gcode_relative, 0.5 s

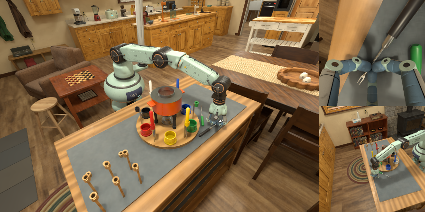R 695 148 15, 8 1 -100, -99 9 -8, 1, tips 0 -10 132, 7 5 133, -6 4 133. Base. Camera 973 -476 639, -62 49 -61, 65 75 -6

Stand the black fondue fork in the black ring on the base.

G91 G1 X-31.0 Y65.4 Z0.4 A0.0 B-0.2 C9.8 S0.0
